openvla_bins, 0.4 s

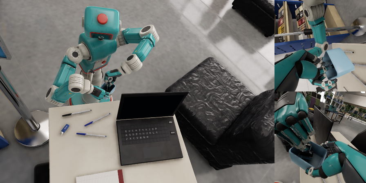R -155 0 914, 12 0 99, 84 53 -10, 51, tips 10 2 82, 15 63 83, 4 62 82, -7 28 38, -14 27 34. L -137 -32 914, -34 88 34, 94 32 11, 0, tips 9 -25 82, 11 -37 83, 4 -29 45, -6 -27 40, -14 -27 37. Camera 994, 21 -48 -85

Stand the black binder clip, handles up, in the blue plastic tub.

128 128 128 128 128 128 146 128 128 128 128 128 128 128 128 128 128 128 128 128 128 128 128 128 128 128 128 128 42 129 134 128 127 121 128 128 128 128 128 128 129 128 128 129
